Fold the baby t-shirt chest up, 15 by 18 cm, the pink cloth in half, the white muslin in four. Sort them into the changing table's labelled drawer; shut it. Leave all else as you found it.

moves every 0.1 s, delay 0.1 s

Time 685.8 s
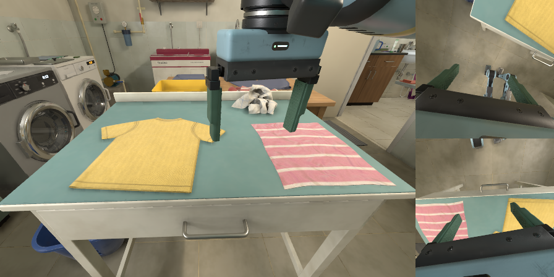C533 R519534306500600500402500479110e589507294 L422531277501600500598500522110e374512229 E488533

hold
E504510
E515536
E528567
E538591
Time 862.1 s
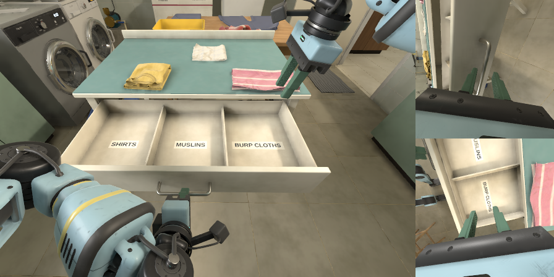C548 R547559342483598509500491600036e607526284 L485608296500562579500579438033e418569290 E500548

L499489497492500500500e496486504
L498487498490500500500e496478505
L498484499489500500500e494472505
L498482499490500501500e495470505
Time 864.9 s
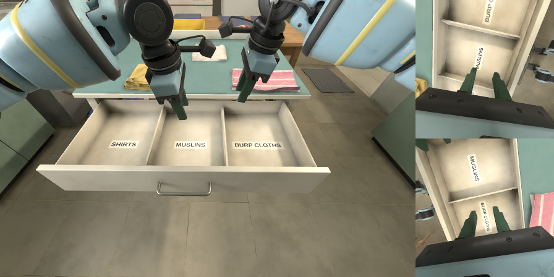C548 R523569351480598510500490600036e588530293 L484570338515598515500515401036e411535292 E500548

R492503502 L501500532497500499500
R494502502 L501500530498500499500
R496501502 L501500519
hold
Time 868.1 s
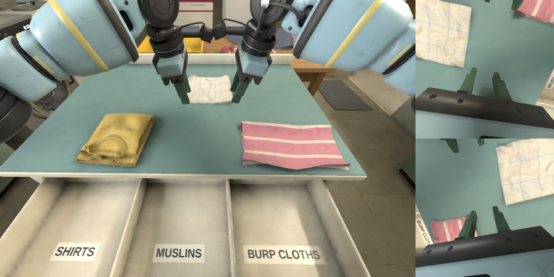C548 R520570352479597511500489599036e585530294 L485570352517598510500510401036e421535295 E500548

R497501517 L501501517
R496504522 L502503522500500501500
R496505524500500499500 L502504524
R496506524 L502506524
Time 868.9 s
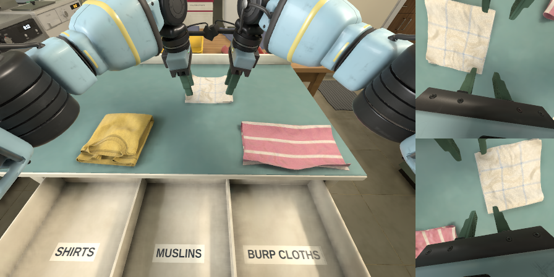C548 R517574368480598510500490599036e567532296 L486574368516598510500510401036e439534296 E500548

R498515509 L501515510
R499516506 L500516507
R499516504 L500515504
R499510503 L500509502
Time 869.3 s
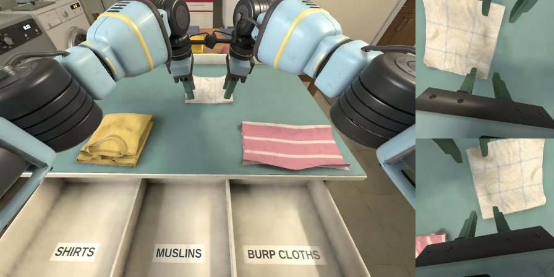C548 R516581372481598510499489599036e559535297 L486581372516598510500510401036e447536296 E500548

hold
hold
hold
R501503500499500500500 L501503500
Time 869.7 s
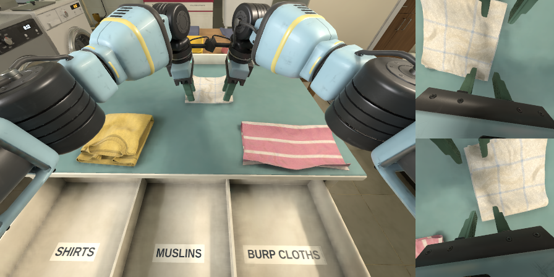C548 R516583373481598511499489599036e558536297 L486582372516598510500511401036e448537296 E500548

R501506500499500499500 L501506500499500501500
R500508500499500499500 L500508500
R501508500499500499500 L500507500499500501500
R500508500498500499500 L500507501499500501500
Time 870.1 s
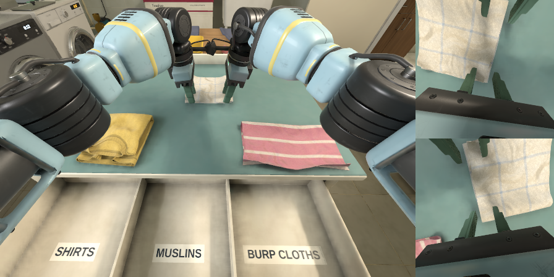C548 R517585373482598509499491600036e557537297 L486585372515598509500509400036e449538296 E500548

R500507500 L501506501499500501500
hold
L500501500
hold
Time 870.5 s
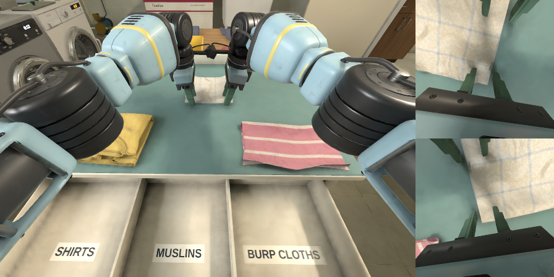C548 R517588373482598508499492600036e554538297 L486587373514599508500508400036e455538295 E500548

hold
R500501500
hold
L500501500
R500502500 L500502500
hold
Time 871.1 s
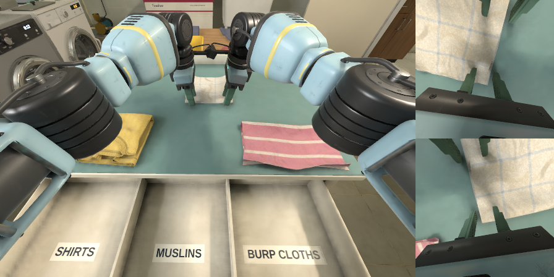C548 R517588373482598508499492600036e554538297 L486587373514599508500508400036e454538295 E500548

hold
R500502502500501500495 L500502502500499500495
R500502503501501500490 L500502503501499500490
R500502503502500500500 L500502504502500500500
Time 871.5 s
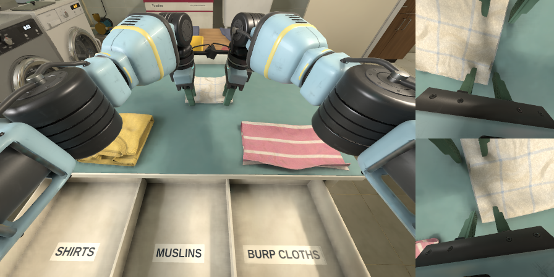C548 R517588373482598508500492600031e553538297 L486587373514599508500508400034e455538295 E500548

R500501503502500500496 L499501504502500500495
R500501503 L500502505502500500500
R500502503501500500495 L500501504502500500495
R500502504502500500500 L500501504502500500500
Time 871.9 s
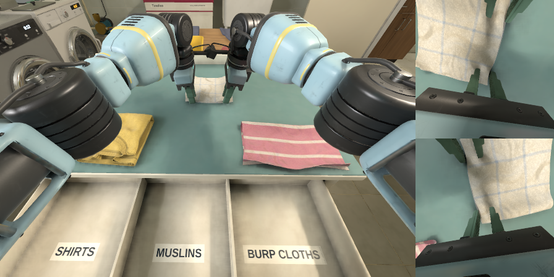C548 R517588374483598511500489599022e554538297 L486587374514598511500511401022e455538295 E500548

R500502504502500500494 L500501504502500500495
R501502503 L500501504502500500500
R501503503501500500493 L500502504502500500494
R500502503501500500493 L500502503501500500494
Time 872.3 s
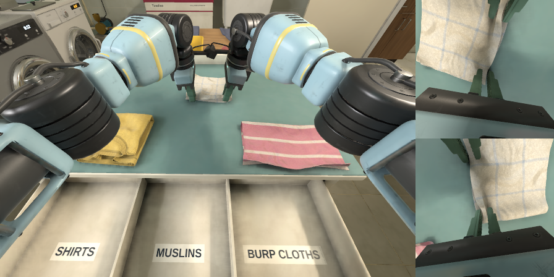C548 R516587375482598513500486599013e555538297 L486587375514598514500514401012e453539296 E500548

R501505503501500500500 L499504503
L499504502500500500500
hold
L499504501500500500490
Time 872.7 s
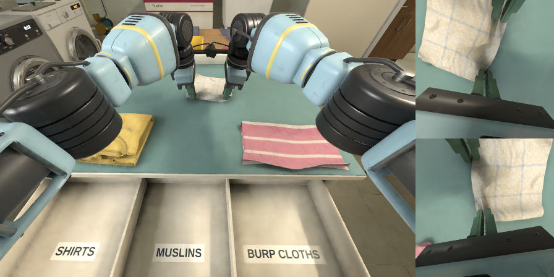C548 R516587376482597515500485599005e555538297 L486587376514598515500515401006e453539296 E500548

hold
hold
hold
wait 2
R501500501501500499500 L500504499500500500500
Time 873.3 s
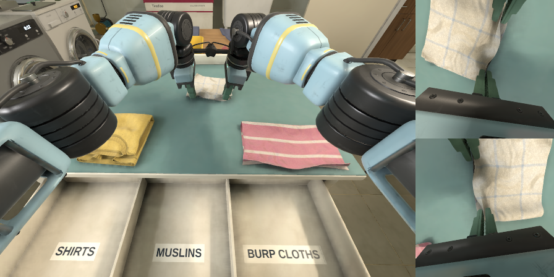C548 R516587376482597515500484599005e556538297 L487586377514598517500517401003e452538296 E500548

R501495500503500499500 L500499498502500500500
R501491498505500500500 L499495496504500500500
R501487496507500500500 L499491495505500500500e470497502
R500486495507500500500 L500487494507500500500e471494501
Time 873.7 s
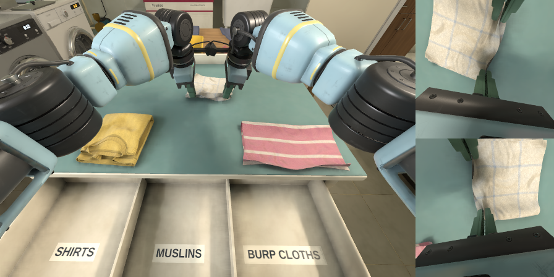C548 R516585375483597519500480598004e562537297 L486584375514597520500520402002e444539296 E500548

R500486494508500500500 L500486493508500500500e473495501
R500488493508500500500 L500487493508500499500e473497499
R500488493508500500500 L500488493508500499500
R501489493507500500500 L500489493507500500500
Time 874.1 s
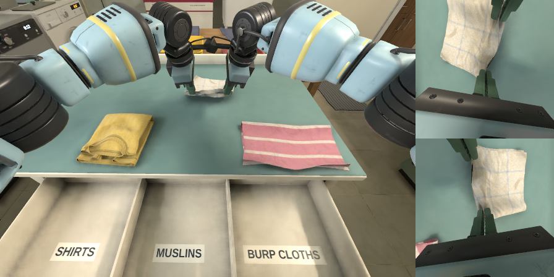C548 R516579373483593531500468595004e574534296 L486579373514594531500532405002e431537296 E500548

R501490493507500500500 L500490493507500500500
R500493494506500500500 L500492493506500500500
R499495495505500500500 L500495494505500500500
R500497497 L500497497
